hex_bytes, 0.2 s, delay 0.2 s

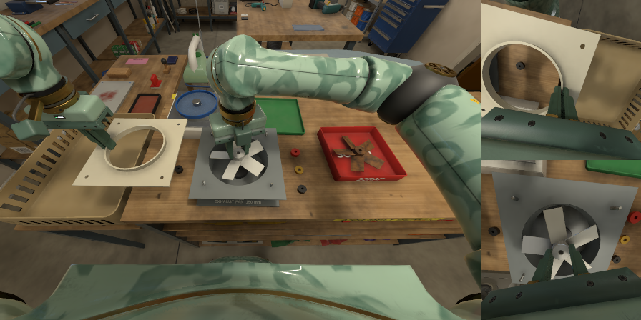R -5 339 250, 0 100 0, 95 0 30, 31. L -324 304 247, 0 100 0, -100 0 2, 3. Base. Camera 447, 0 84 55, 100 0 0

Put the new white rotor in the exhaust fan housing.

8087FF83C800800800FEE800800800800800800FFE800800800
